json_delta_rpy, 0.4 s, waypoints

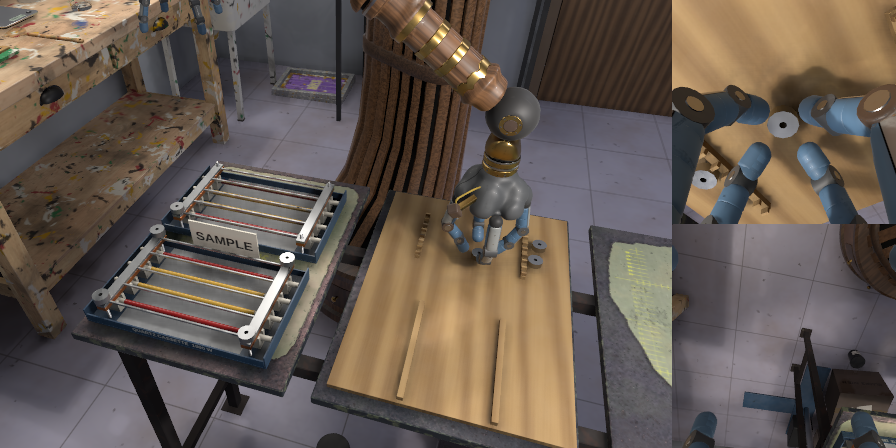R 462 -353 237, 0 0 -100, 0 100 0, 195, tips 0 -110 179, 109 0 179, 0 109 179, -109 0 179. L 373 633 45, 0 -1 -100, 71 -70 0, 40, tips 0 30 179, 29 0 179, 0 -30 179, -30 0 179. Camera 1049 1027 730, -48 -59 -65, -77 63 -1

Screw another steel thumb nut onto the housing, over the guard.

{"right": {"position": {"x": 0.0, "y": -0.4, "z": -0.4}, "rotation": {"roll": -0.1, "pitch": 0.0, "yaw": 0.0}}, "left": {"position": {"x": -0.1, "y": 0.1, "z": -16.0}, "rotation": {"roll": 0.1, "pitch": -0.1, "yaw": 0.0}, "grip": 0.17, "thumb": {"thumb_x": 0.0, "thumb_y": -4.0, "thumb_z": 0.0}, "index": {"index_x": -3.0, "index_y": 0.0, "index_z": 0.0}, "middle": {"middle_x": 0.0, "middle_y": 4.0, "middle_z": 0.0}, "ring": {"ring_x": 4.0, "ring_y": 0.0, "ring_z": 0.0}}}
